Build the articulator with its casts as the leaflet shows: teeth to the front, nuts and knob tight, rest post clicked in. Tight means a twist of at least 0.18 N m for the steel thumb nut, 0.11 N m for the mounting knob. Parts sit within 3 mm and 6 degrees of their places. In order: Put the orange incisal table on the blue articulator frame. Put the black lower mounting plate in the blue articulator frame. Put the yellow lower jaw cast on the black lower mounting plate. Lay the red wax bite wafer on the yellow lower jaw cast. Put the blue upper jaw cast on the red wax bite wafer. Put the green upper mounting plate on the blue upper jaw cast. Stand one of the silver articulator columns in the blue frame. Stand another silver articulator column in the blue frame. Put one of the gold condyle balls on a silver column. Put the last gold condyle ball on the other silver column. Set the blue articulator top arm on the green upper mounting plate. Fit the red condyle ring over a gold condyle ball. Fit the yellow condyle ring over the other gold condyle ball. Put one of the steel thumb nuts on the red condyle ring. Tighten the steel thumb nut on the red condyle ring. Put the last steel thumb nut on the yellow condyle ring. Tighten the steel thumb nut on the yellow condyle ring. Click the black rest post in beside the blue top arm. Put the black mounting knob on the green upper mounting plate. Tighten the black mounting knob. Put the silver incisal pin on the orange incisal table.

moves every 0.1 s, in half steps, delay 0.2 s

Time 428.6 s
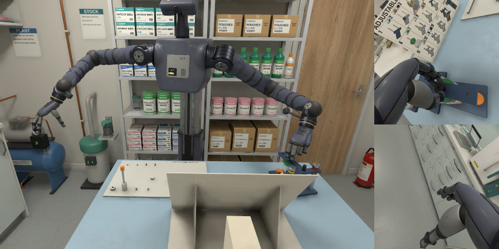C522 R327607504500600500430500428096t515488623i521606624m504606625r487607622l472604602e356530597 L611619461500600501567499575017t516468624i525436626m506437625r490458556l478459551e611565552

hold
hold
hold
hold
hold
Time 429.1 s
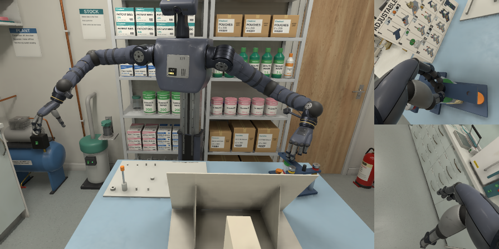C522 R327607504500600500430500428096t515488623i521606624m504606625r487607622l472604602e356530597 L611619461500600501567499574017t515468624i525436626m506437625r490458556l478459551e611564552

hold
hold
hold
hold
hold
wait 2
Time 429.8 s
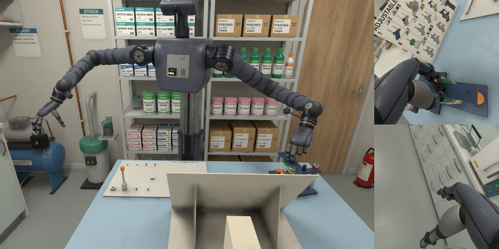C522 R327607504500600500430500428096t515488623i521606624m504606625r487607622l472604602e356530597 L611619460500600501567499574017t515468624i525436626m506437625r490458556l478459551e611564552

hold
hold
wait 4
L498494501500516500500
L498496501500534500500t501483494i497511496m500509496r500499500
L498496501500556500500
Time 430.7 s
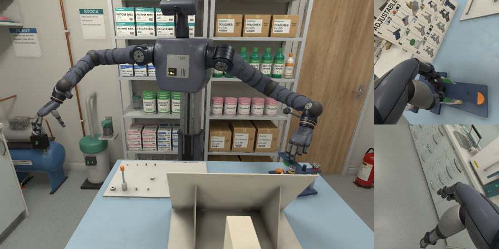C522 R327607504500600500430500428096t515488623i521606624m504606625r487607622l472604602e356530597 L611619460500600501567499574017t515468624i525436626m506437625r490458556l478459551e611564552

L498496501500574500500
L498496501500584500500
L498496501501580502500
L500494500501550502500
L499494503500518500500e506484480
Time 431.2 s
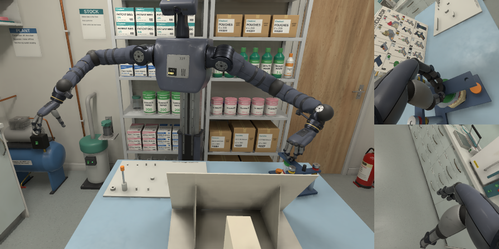C522 R327607504500600500430500428096t515488623i521606624m504606625r487607622l472604602e356530597 L611619460500600501596500529017t515469624i524437625m506437625r490457556l478459551e615560538

L499494503
hold
L499494503500502500500
L499494503500512500500
L499496503500522500500
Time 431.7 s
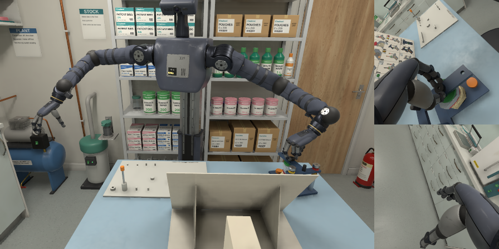C522 R327607504500600500430500428096t515488623i521606624m504606625r487607622l472604602e356530597 L611619460500600501600500507017t516469624i524437625m506437625r490457556l478459551e616557531

L499494503502526499500
L499494503502524499500
L499496503500514500500t499483494m500507496
L499494503500506500500
hold
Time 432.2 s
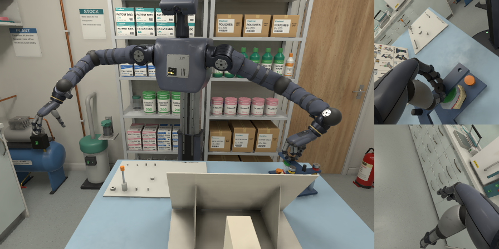C522 R327607504500600500430500428096t515488623i521606624m504606625r487607622l472604602e356530597 L611619460500600501599500490017t516469624i524437625m506437625r490457556l478459551e616555527

hold
L499496503500484500500
L499496503500464500500
L498496501500434500500
L498498501499406498500e487532590
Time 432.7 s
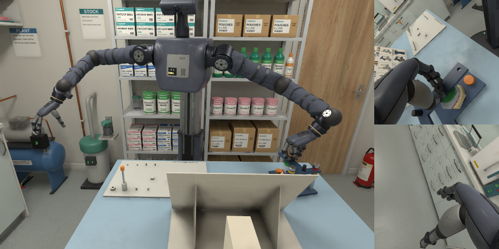C522 R327607504500600500430500428096t515488623i521606624m504606625r487607622l472604602e356530597 L611619460500600501600500492017t516469624i524437625m506437624r490457556l478459551e616555527

L498496501499392498500
L500496500499388498500
L500498500499388498500
L500496500499390498500t505483495m499509497e449548578
L500496500500392500500e425578553
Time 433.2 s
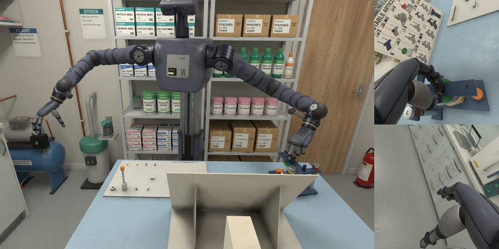C522 R327607504500600500430500428096t515488623i521606624m504606625r487607622l472604602e356530597 L611620461500600502574499567017t511469624i524437625m507436624r490457556l478459551e612563549

L500498500498396501500e423580531
L502496499499432498500
L500496500499474498500
hold
L500496500500500500500
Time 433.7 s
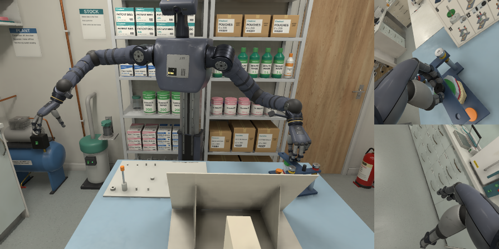C522 R327607504500600500430500428096t515488623i521606624m504606625r487607622l472604602e356530597 L611619461500600501495499600017t513469624i524437625m506437625r490457556l478459551e597578562

hold
hold
L498502501t504482494m500507497
L498506501
L497504502500496500500
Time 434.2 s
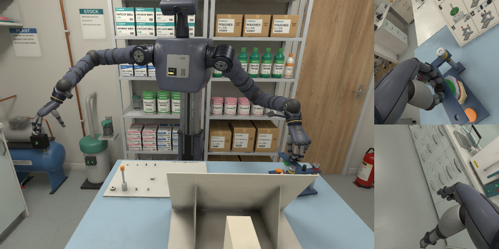C522 R327607504500600500430500428096t515488623i521606624m504606625r487607622l472604602e356530597 L611619460500600501493499600017t514469624i524437625m506437625r490457556l478459551e596579562

L498504501503490501500
L498504501503482501500
L500504500500476500500
L500504500500482500500
hold
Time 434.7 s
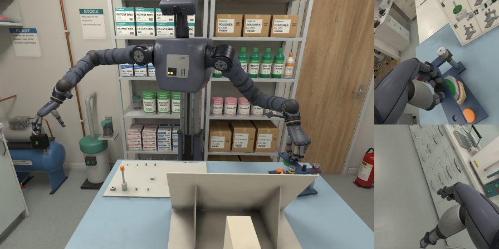C522 R327607504500600500430500428096t515488623i521606624m504606625r487607622l472604602e356530597 L611620461500600501486499599017t515469624i524437625m506438624r490457556l478459551e595580562

hold
hold
L501502502500502500500
L501502502500504500500
L501500502500506500500
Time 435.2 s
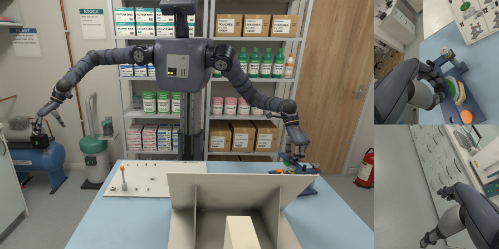C522 R327607504500600500430500428096t515488623i521606624m504606625r487607622l472604602e356530597 L611620460500600501478499597017t515469624i524437625m506438624r490457556l478459551e593582561

L501498502
L500494500500504500500
L500492500500506500500
L500492500500516500500
L500492500500528500500
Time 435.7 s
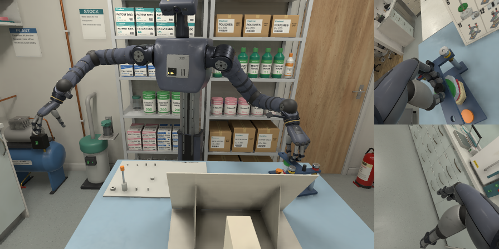C522 R327607504500600500430500428096t515488623i521606624m504606625r487607622l472604602e356530597 L611619461500600501481499598017t515469624i524437625m506438624r490457556l478459551e594581562

L500492500500554500500t501482494
L500494500500578500500
L500494500498590501500e549456465
L500492500498588501500
L499492498499572503500
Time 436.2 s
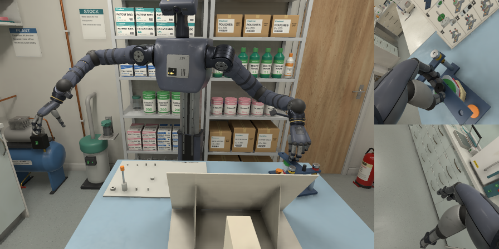C522 R327607504500600500430500428096t515488623i521606624m504606625r487607622l472604602e356530597 L611619461500600502520498598017t516469624i524437625m506438625r490457556l478459551e602573560

L497492499499552503500
L498492501498528501500t500482494
hold
hold
L498494501500516500500
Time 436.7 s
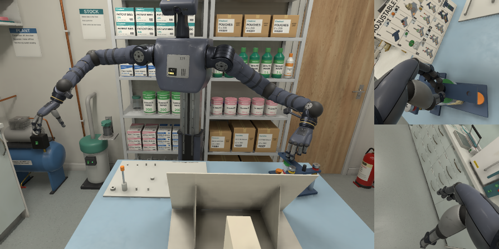C522 R327607504500600500430500428096t515488623i521606624m504606625r487607622l472604602e356530597 L611619460500600501569499572017t516469624i524437625m506438625r490457556l478459551e609568551

L498496501500534500500
L498496501500554500500
L498496501500568500500
L498496501501576502500
L498496501503576501500
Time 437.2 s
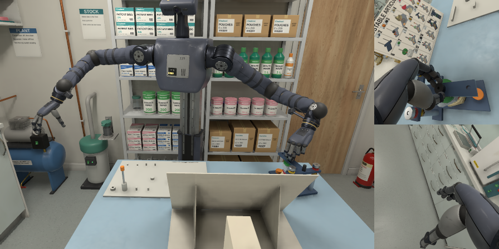C522 R327607504500600500430500428096t515488623i521606624m504606625r487607622l472604602e356530597 L611619461500600501581500559017t515469624i524437625m506437625r490457556l478459551e611566545

L498496501500576500500
L497494502500572500500t499482494
L498494504500546500500
L499494503500518500500
hold
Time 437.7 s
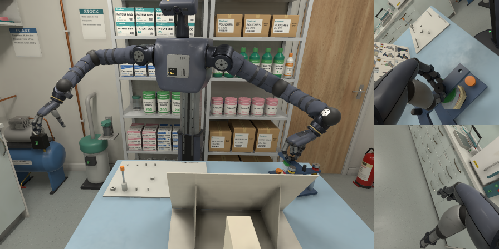C522 R327607504500600500430500428096t515488623i521606624m504606625r487607622l472604602e356530597 L611619460500600501599500488017t517469624i524437625m506438624r490457556l478459551e615558527

hold
Lt497486496i499508498m501504498
L497494502t499495499i500503499m500502499
L497492502t500501500i500499500m500499500
L498490504t500502500i500498500m500498500
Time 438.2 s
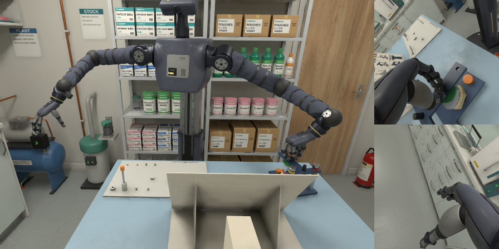C522 R327607504500600500430500428096t515488623i521606624m504606625r487607622l472604602e356530597 L611619460500600501598500480017t517469624i524436625m506438625r490457556l478459551e615558525

L499492503500498500500t500502500i500496500m500497500
L500500500502494499500t500503500i500495500m500496500e502494503
L502502499500490500500t499512500i500488500m500488500r500501502l500500503
L502502499500486500500t499519500i500481500m500480501r500502506l500501503
L503502501500484500500t499523500i500478500m500476501r500500505l501502506
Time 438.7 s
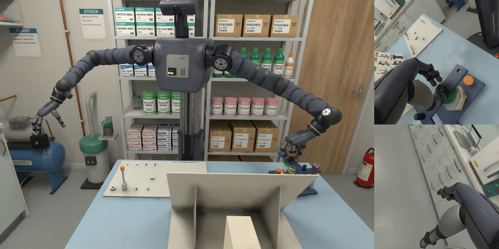C522 R327607504500600500430500428096t515488623i521606624m504606625r487607622l472604602e356530597 L611618461501600501599500483026t516474624i524431625m506433625r490457556l478459551e616557526

L503500501500480500500m501484500r500500502l500501503
L501500502500480500500r500500502
L500500500500480500500t500503500r500500502l500500502
L502500499500482500500m500499500r500500502
L502500499500486500500r500500502
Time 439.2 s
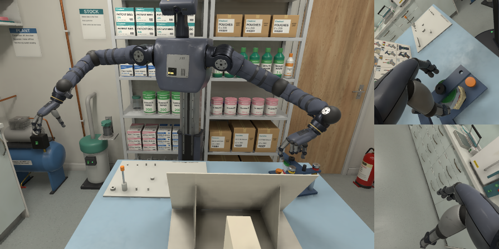C522 R327607504500600500430500428096t515488623i521606624m504606625r487607622l472604602e356530597 L611618461500600501600500499076t515499625i524407625m506408625r490459562l478460556e615559529

L500500500500490500500l501500501
L501502502500492500500l501500501
L501506502r500501501
L500510500l500501501
L500516500r500501501
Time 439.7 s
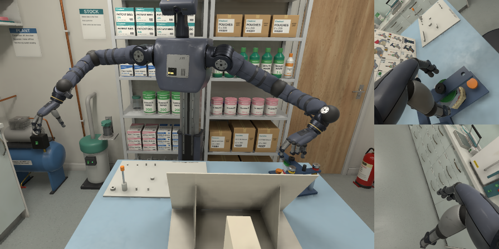C522 R327607504500600500430500428096t515488623i521606624m504606625r487607622l472604602e356530597 L611618461500600501599500511077t515499625i524407625m506407625r490459565l479460559e615560532

L500524500
L500528500
L500530500
L500528500
L500522500
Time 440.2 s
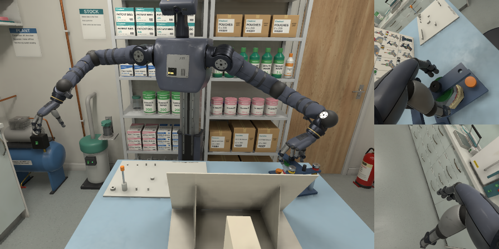C522 R327607504500600500430500428096t515488623i521606624m504606625r487607622l472604602e356530597 L611623461500600501599500510077t515499625i524407625m506407625r490460566l478461560e614562532

L500516500
L500510500
L500504500
hold
hold
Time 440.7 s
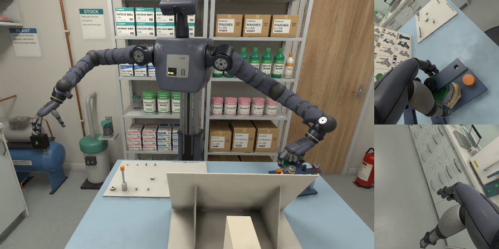C522 R327607504500600500430500428096t515488623i521606624m504606625r487607622l472604602e356530597 L611629461500600501599500510077t515499625i524407625m506407625r490460566l478461560e612564531

hold
Lt500497500i500505500m500505500
hold
Lt500497500i500505500m500505500
Lt500497500i500505500m500505500
Lt500497500i500505500m500505500
Lt500497500i500505500m500505500
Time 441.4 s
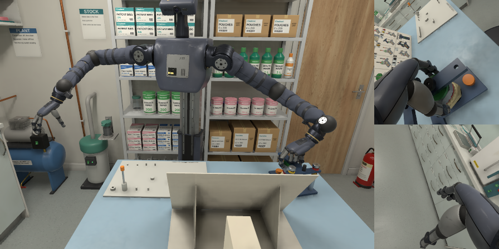C522 R327607504500600500430500428096t515488623i521606624m504606625r487607622l472604602e356530597 L611629461500600501599500510069t515496625i524413625m506412625r490460566l478461560e612564531

Lt500496500i500505500m500501500
Li500501500
Lt500496500m500499500
Lt500496500
Lt500500499i500501500m500501500
Lt500496500i499504500m500504500r500500499l501499499
